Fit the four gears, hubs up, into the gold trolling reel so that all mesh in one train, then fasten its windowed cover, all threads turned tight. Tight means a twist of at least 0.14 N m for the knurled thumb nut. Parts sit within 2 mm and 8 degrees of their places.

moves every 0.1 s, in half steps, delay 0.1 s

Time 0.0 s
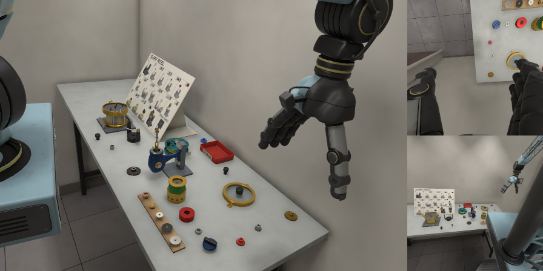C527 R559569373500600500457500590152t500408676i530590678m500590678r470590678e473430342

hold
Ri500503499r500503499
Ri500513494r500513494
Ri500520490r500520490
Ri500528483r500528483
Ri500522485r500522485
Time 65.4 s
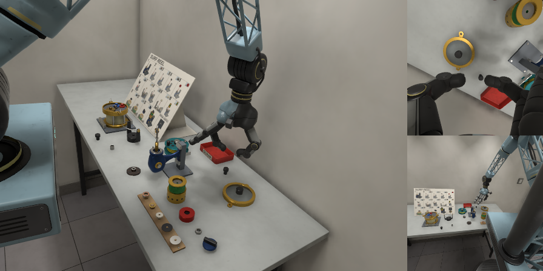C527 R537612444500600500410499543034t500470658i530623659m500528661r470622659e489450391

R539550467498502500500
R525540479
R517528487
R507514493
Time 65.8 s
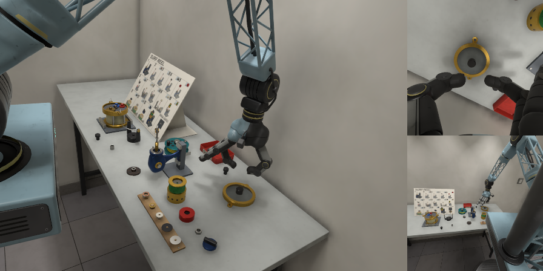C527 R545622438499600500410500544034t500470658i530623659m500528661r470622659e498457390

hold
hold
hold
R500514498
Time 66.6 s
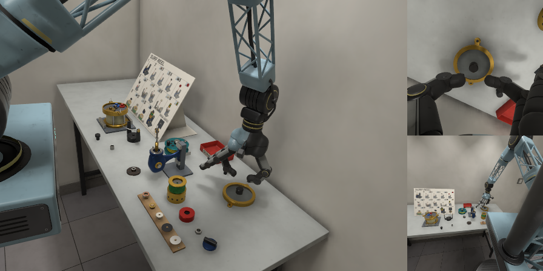C527 R545630437500600499410500544034t500470658i530623659m500528661r470622659e501462393

R500548500
R500540500
R500532500
R500522500
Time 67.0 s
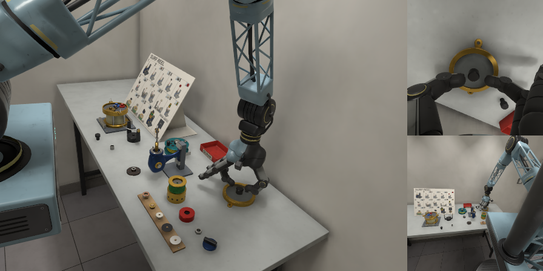C527 R546639437500600499410500544034t500470658i530623659m500528661r470622659e506469396

R500514500
hold
hold
hold
Rt500504500i500502498m500496500r500503497
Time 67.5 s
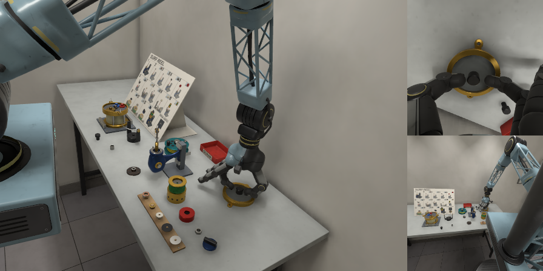C527 R546642437500600500410500544034t500470658i530623659m500528661r470622659e507471397

Rt500505500m500494500
hold
Rt500503500m500494499
Rt500503500m500494500
Rt500503500m500495500
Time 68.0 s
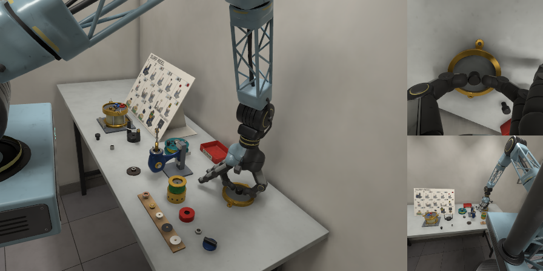C527 R546642437500600500410500544024t500474658i530622660m500522660r470621660e507471397

Rt500499499m500499499
Rt500502498i500501499m500495497r500502498
Rt500505497i500497502m500490494r500498502
Rt500507496i500493505m500487493r500494505
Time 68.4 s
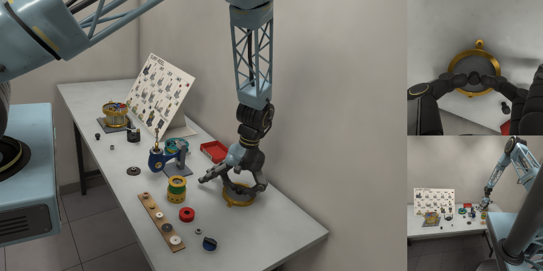C527 R545642437500600500410500544020t500475658i530621660m500519660r470620661e507471397

R500494500i500492506r500492506
R498486502t500509497i500495504m500488495r500492506
R493470505i500498501r500494505
R488454510r500494504
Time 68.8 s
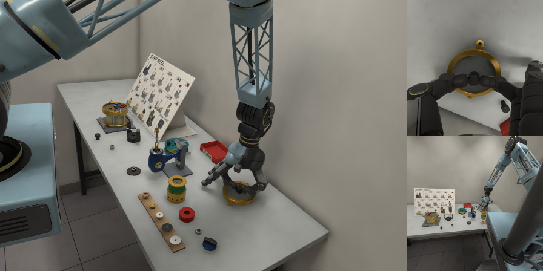C527 R545640437500600500410500544018t500476657i530609670m500518659r470612667e506470397

R480436516m500487494r500496502
R473420521500496500500i500502498r500498501
R461408531500488500500e445438489
R446402544500484500500e436436493
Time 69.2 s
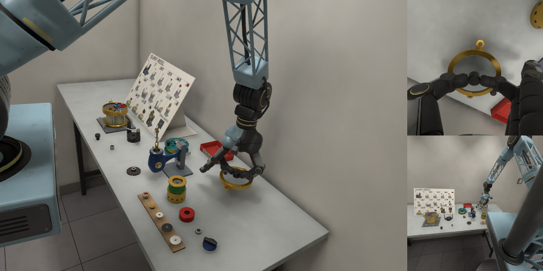C527 R541626441500600500409500542018t500477658i530603673m500518660r470603673e500461394

R426412560500480502500e434444501
R412434572500478502500
R402458580500476500500
R395474583500474500500
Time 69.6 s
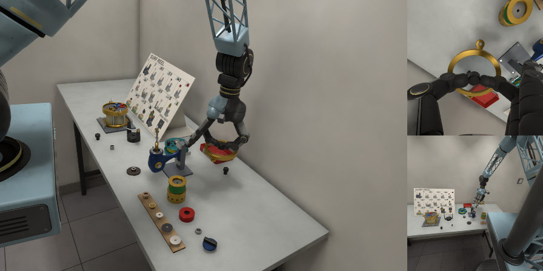C527 R525609454500600500404500528018t500477658i530602674m500518660r470603673e486449395

R393486586500474502500
R395494587500472502500
R395500587500472500500
R393500586500472500500
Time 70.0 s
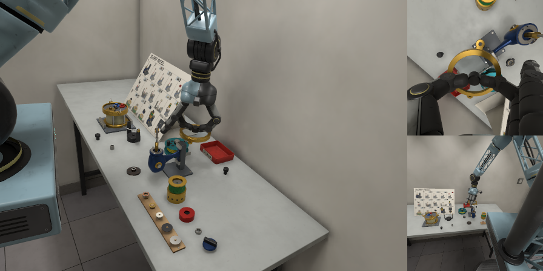C527 R503607472500600500400500509018t500477658i530602674m500518660r470603673e477448403

R393500584500470502500
R395500585502470502500e463514554
R395500585502470500500e458516555
R391498586502470500500
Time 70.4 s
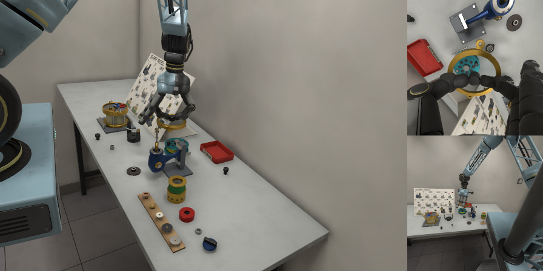C527 R480607490500600500401500488018t500477658i530602674m500518660r470603673e469450414

R393500586500472500500
R397498585500472500500
R393500586502472500500
R395498587502472500500
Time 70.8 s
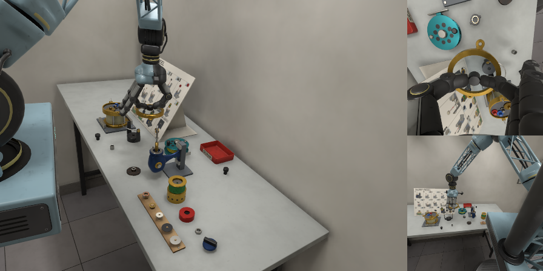C527 R458607509500600499406500467018t500477658i530602674m500518660r470603673e461456426

R395500585502474500500
R393502586502476500500
R398504581502476500500
R407506575502478500500
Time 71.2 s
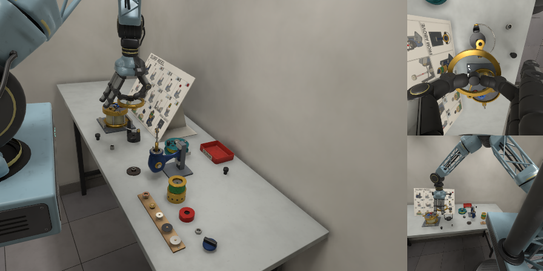C527 R436607527500600500414500450018t500477658i530602674m500518660r470603673e453464438

R422512562502482500500e458544547
R437516550502486500500e461540539
R454520537502490500500
R473522523
